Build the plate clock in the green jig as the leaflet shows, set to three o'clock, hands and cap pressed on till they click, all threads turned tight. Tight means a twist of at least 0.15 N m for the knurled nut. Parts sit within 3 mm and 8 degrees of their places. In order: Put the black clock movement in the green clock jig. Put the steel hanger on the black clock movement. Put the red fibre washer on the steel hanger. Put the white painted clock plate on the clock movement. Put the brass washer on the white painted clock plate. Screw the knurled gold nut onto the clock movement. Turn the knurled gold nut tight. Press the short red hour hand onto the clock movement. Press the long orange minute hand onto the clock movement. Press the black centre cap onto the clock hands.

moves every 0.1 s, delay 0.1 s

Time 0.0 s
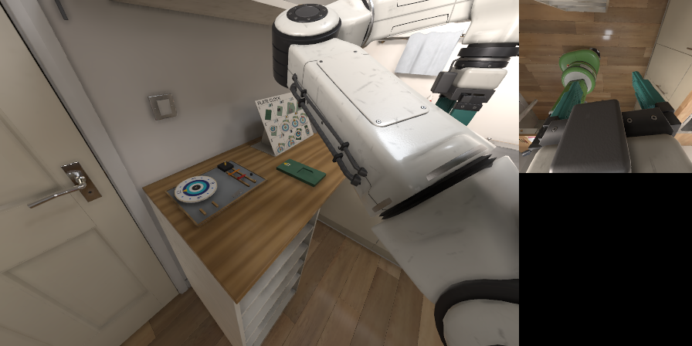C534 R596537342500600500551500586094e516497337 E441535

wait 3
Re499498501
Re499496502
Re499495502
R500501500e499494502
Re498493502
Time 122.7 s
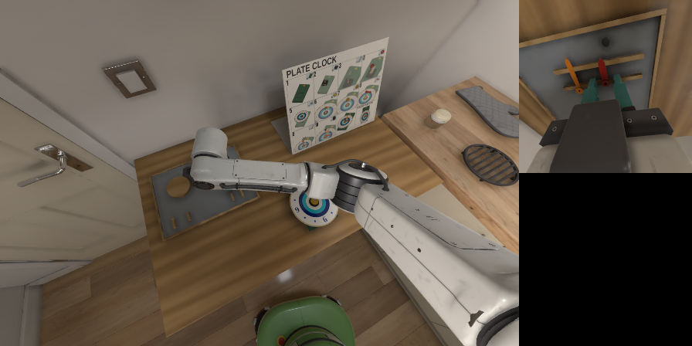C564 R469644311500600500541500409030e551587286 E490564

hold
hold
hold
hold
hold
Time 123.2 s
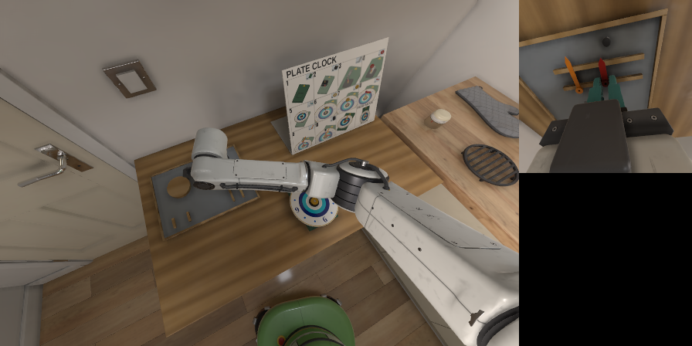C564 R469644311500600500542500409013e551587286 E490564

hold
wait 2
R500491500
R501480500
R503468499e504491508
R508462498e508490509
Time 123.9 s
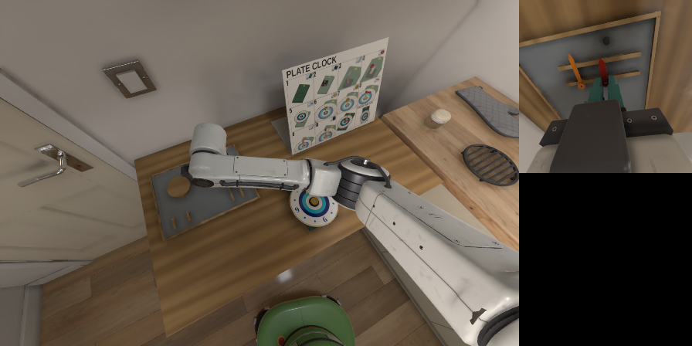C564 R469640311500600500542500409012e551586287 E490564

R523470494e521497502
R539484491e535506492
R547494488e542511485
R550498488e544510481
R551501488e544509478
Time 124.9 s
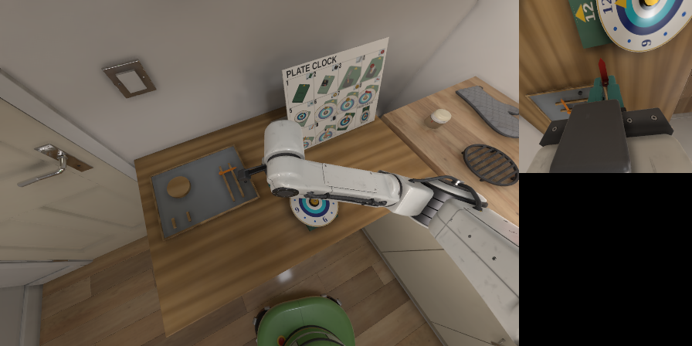C564 R512628301500600500542500409012e590585275 E490564

R550501487e543492468
R550500488e541490467
R546500489e537488468
R540502490
R527506494
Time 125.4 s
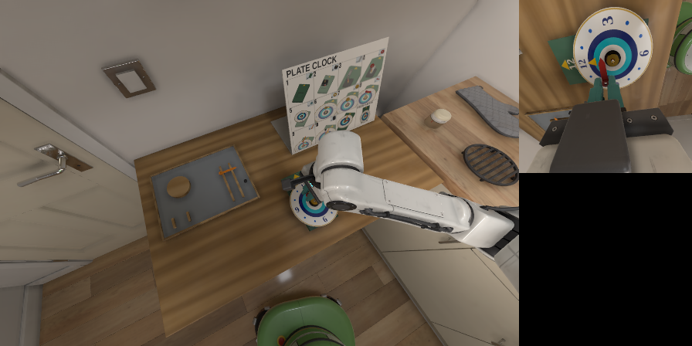C564 R537628294500600500542500409012e612581258 E490564

R514510497
R505508499
hold
hold
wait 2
R500502500
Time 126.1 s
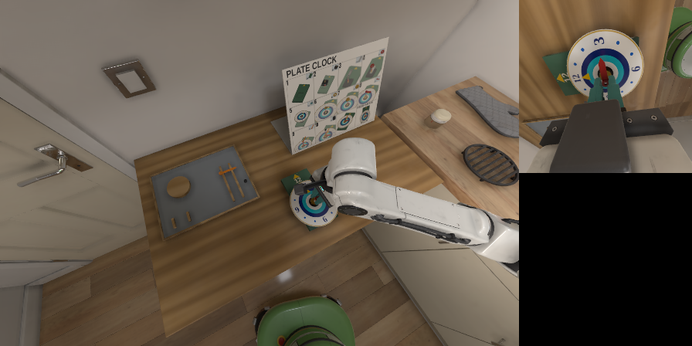C564 R543631293500600500542500409012e617579251 E490564

R500505500500499500500
R500506500
R500506500
R500506499
R500507499
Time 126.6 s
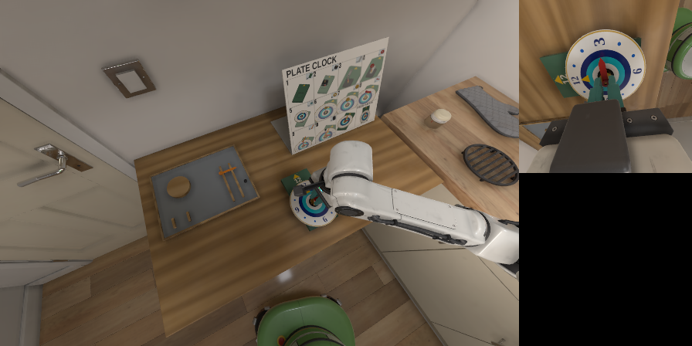C564 R543634293500600500543500410012e617580251 E490564

R500507500
R500506500
hold
R500501500
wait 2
R500503500
R500505500
R500507500
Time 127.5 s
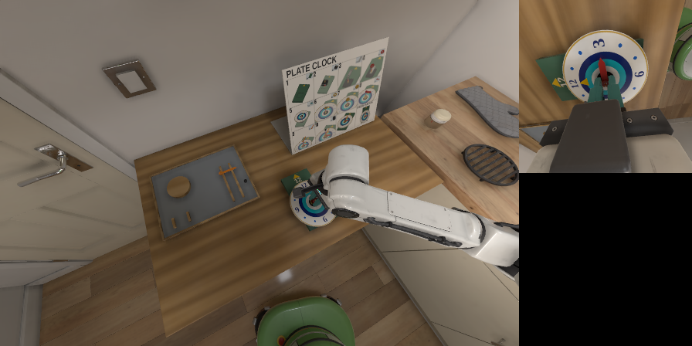C564 R543637293500600500543500410012e617581250 E490564

R500508500
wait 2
R500505500
R500502500
R500500500
R500497500
hold
R500497500
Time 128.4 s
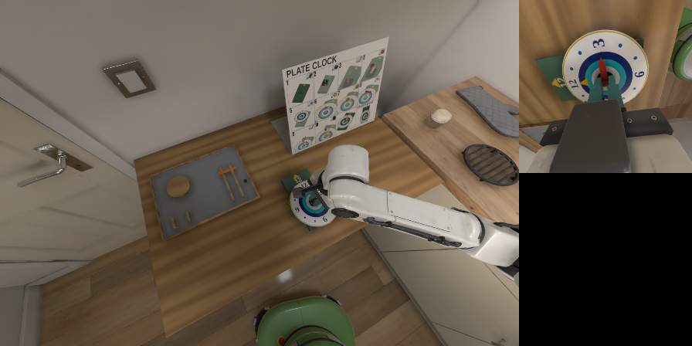C564 R543637293500600500543500410013e617581250 E490564

hold
hold
hold
R500501500
R500502500
hold
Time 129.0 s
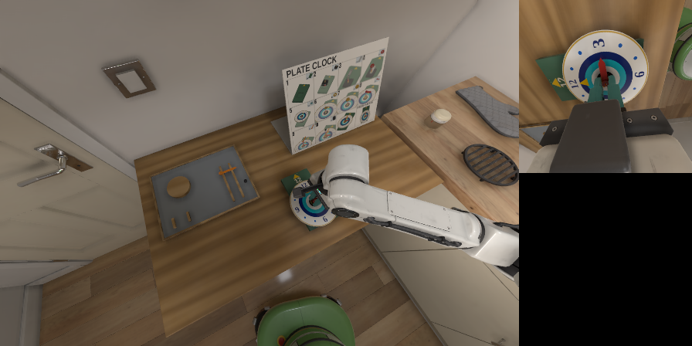C564 R543637293500600500543500410013e617581250 E490564

hold
R500500500500500500515
hold
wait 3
R500500499
R500495499
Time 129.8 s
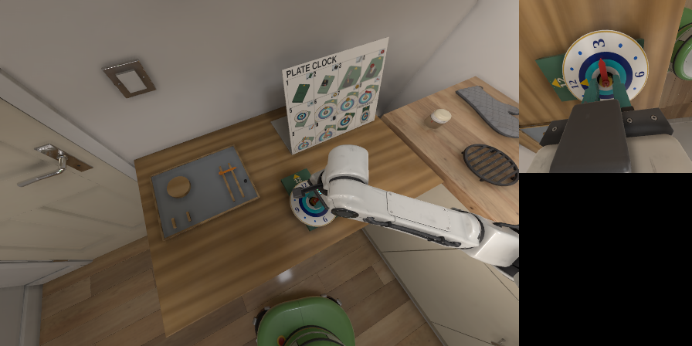C564 R543637293500600500543500410028e616581250 E490564

R500485500e502494505
R492479503e496495514
R478480509e484501526
R463485514500501500500e471508535
R455493518e462510538
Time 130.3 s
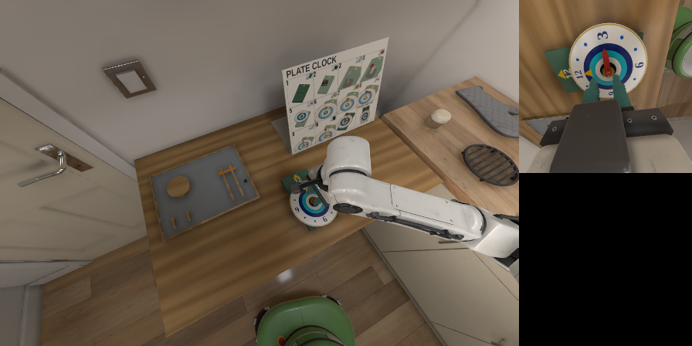C564 R539630295500600500543500410028e614580255 E490564

R451498519e457509538
R450500519e455507536
R450500520e455504533
R449500520e455500531
R449500520e454497529
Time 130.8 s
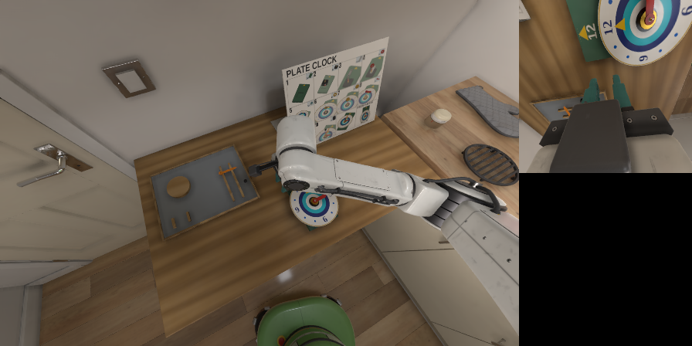C564 R514628305501600499542499409028e592584275 E490564

R450500520501501501500e454495526
R450499520e454492524
R450499521e454489523
R450500521e453487520
R450500521501501500500e452486517
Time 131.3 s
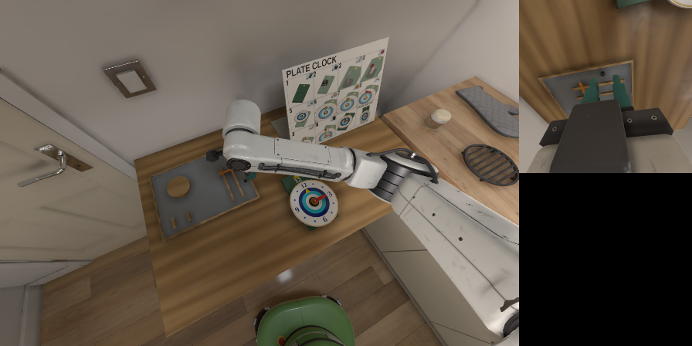C564 R487628316501600499541499409028e567580289 E490564

R455504519e456487512
R464511515e465492506
R477517511e477498501
R490520506e490504497
R498515503e498505496
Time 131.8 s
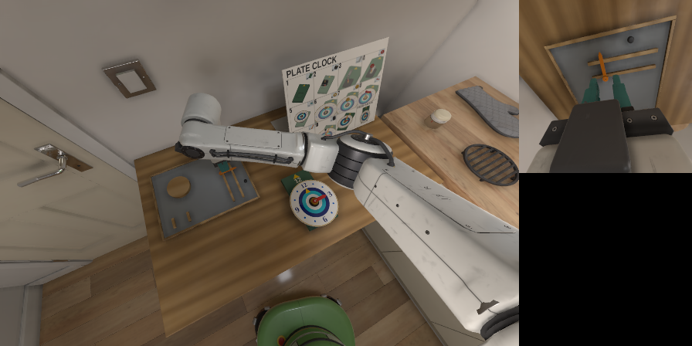C564 R466632324501600499541499409028e546575295 E490564

R500507500e501503498
hold
hold
hold
hold
R496504497500499501500
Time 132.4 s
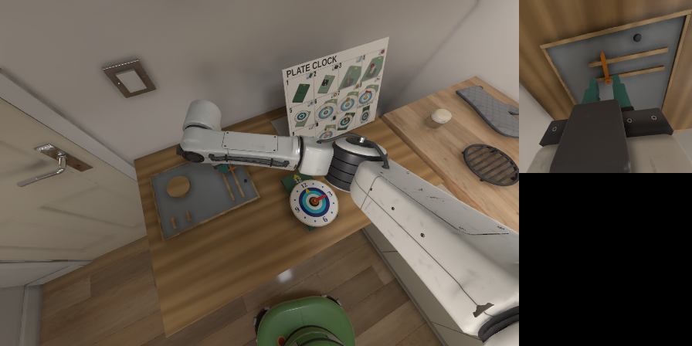C564 R465636324501600500540500409028e545576294 E490564

R492509494
R492513494500499500500
R495515497
R498513499
R499509499
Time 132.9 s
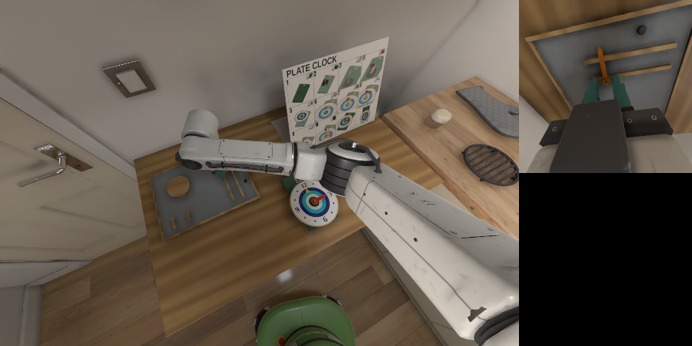C564 R463641323500600500542500409028e543578292 E490564

hold
hold
hold
R500500500500500500472
hold
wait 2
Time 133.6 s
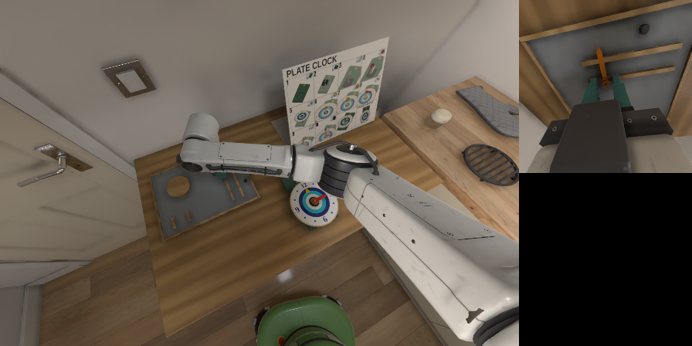C564 R462644322500600500542500409028e542579292 E490564

R501499500
hold
hold
hold
R500490500
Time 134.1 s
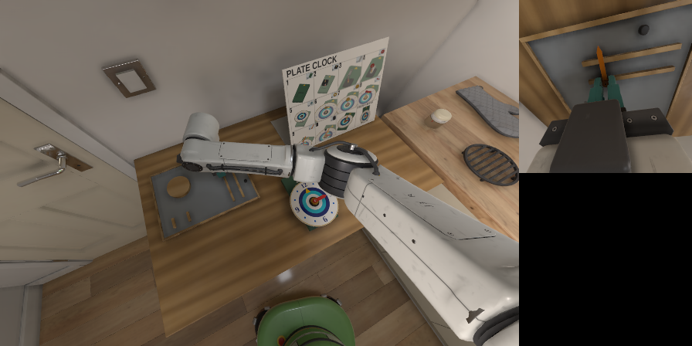C564 R462644322500600500542500409012e542579292 E490564

R500478499e504491506
R505465498500497500500e510486510
R513460495500492500500e517487510
R529471491500484500500e532494505
R544488484499476499500e546501498
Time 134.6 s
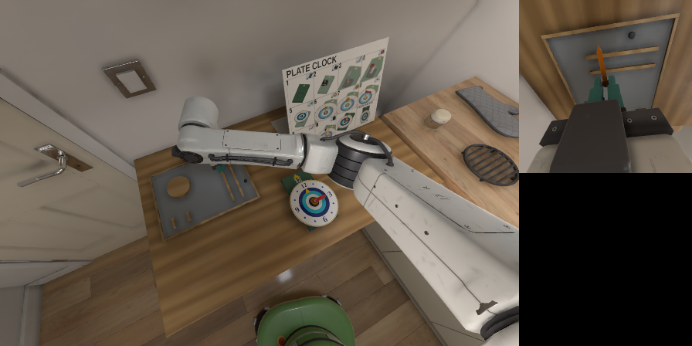C564 R466629321500600501549501413012e547575295 E490564

R552497482499472499500e553503494
R554500481499471499500e555500491
R554500481499470499500e555497489
R554500481499470499500e554493487
R553501481499470500500e554490485
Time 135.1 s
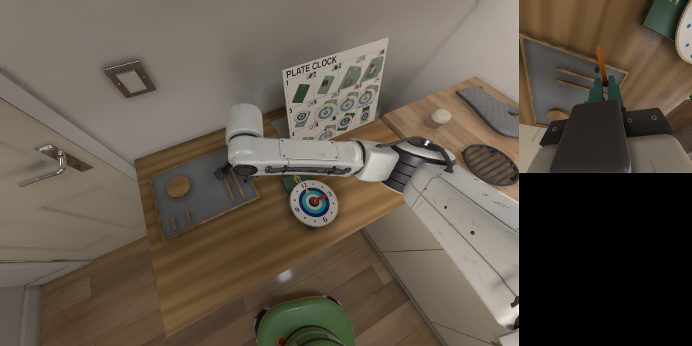C564 R493628311500600501586501448012e573575291 E490564

R553501481500470500500e554486483
R554500481500470499500e553483481
R554500481499471499500e551479479
R553500481499471499500e550476476
R553500481499471500500e548473473
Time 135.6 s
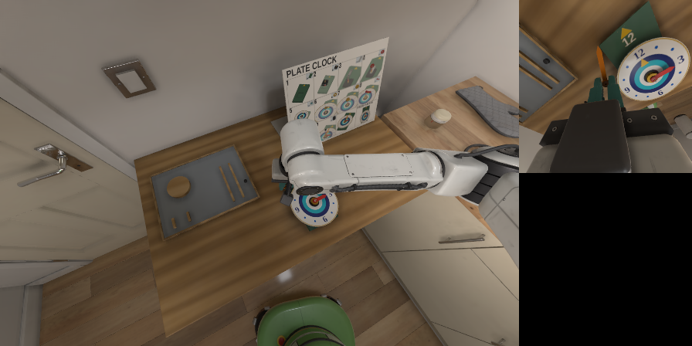C564 R521628301500600501600500499012e602567282 E490564

R550500483500472500500e544471472
R544501485500475500500
R530506489500483499500
R517510493499491499500
R507507498
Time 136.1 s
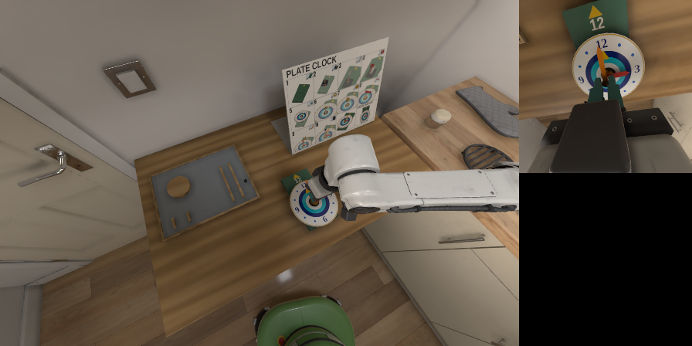C564 R542630294500600501592500540012e622555268 E490564

R502502499500499500500
R500500500
hold
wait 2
R499503499500499500500
R500506499
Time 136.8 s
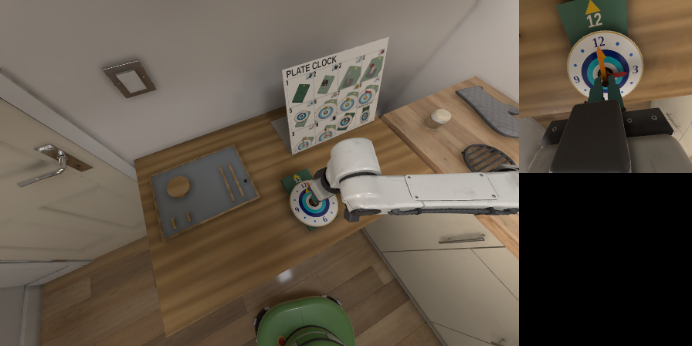C564 R543631293500600500591500542012e623555267 E490564

R500507499500499500500
R500505500
R500503500
R500501500
hold
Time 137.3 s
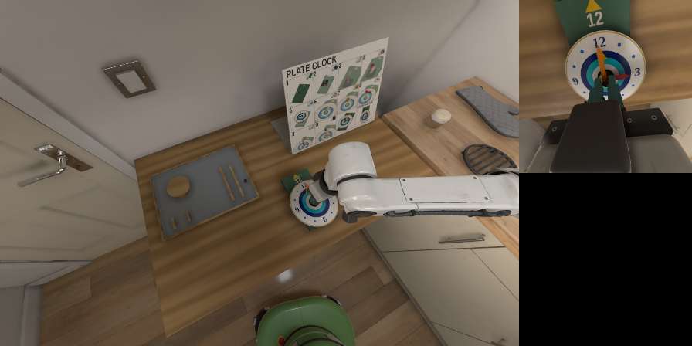C564 R543634293500600500590500543012e622556266 E490564

hold
R500502500
R500505500
hold
hold
R500500500
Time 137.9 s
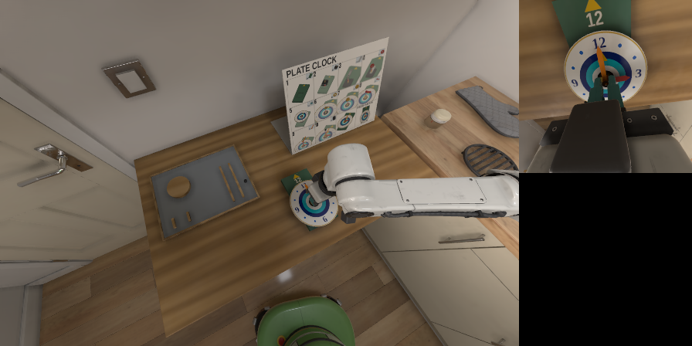C564 R543635293500600500590500543012e622557266 E490564

hold
hold
R500502500
R500505500
R500506500
R500508500
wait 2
R500505500
R500502500
R500499500
R500497500
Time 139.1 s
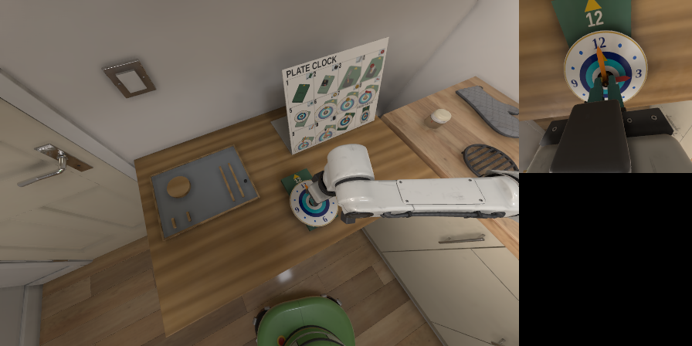C564 R543636293500600500590500543013e622557266 E490564

hold
R500497500
hold
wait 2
R500500500
R500502500
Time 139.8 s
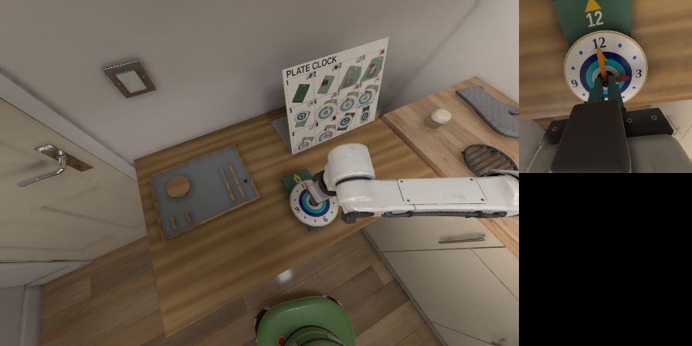C564 R543635293500600500590500543013e622557266 E490564

hold
hold
R500500500500500500513
hold
hold
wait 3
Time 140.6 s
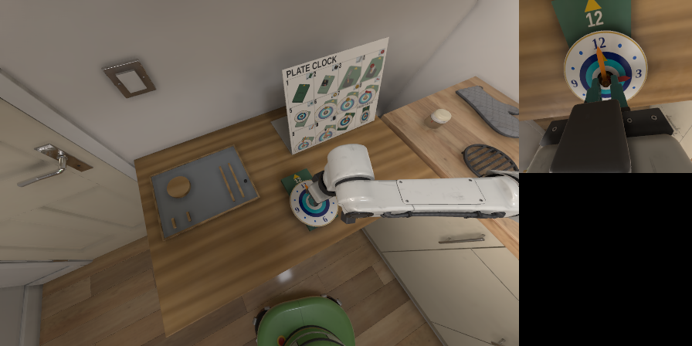C564 R543636293500600500590500543025e622557266 E490564

R500498500
R500491500
R498483500500498500500
R485481504500489500500
R470485509500478500500e479486535
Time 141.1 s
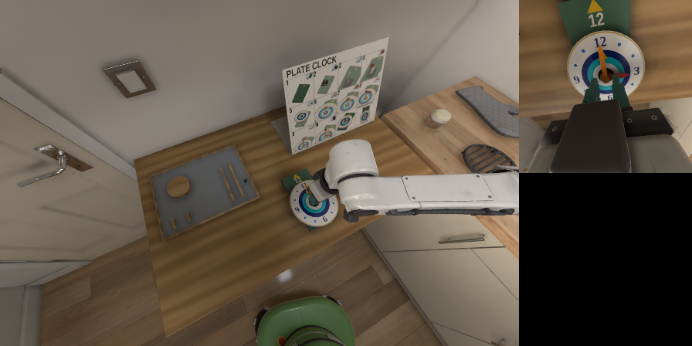C564 R543632293500600500590500544026e623555267 E490564

R459492512500470500500e467487544
R454497514500466500500e460489545
R451499514500464500500
R451499515500463500500
R451499514500464500500
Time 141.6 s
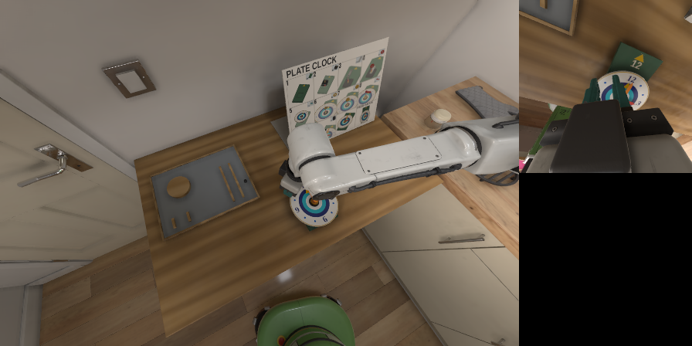C564 R520628301500600500549500587026e605549288 E490564

R452500514500464500500
R452500515500464501500e450487526
R452500515500464501500
R453500514500464501500
R456503513500467500500
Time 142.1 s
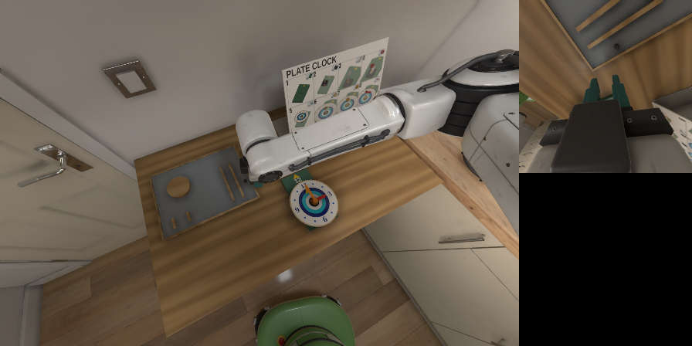C564 R494628309500600500484500599026e578544304 E490564

R468512509500476500500
R481521505500486500500
R493523502501494501500
R498518501501498501500
R500510500
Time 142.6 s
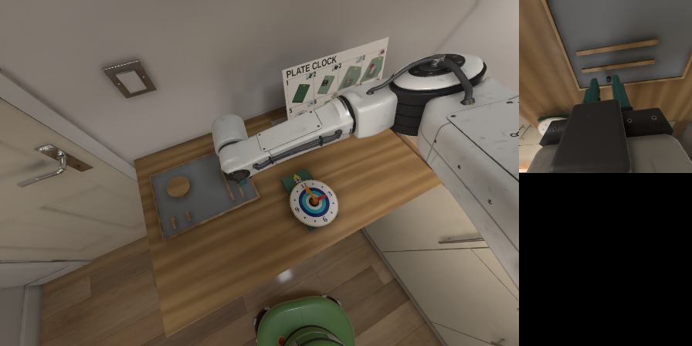C564 R482637312500600500454500589026e562546307 E490564

R500503500
hold
hold
hold
R505504504
R508509507e503499500
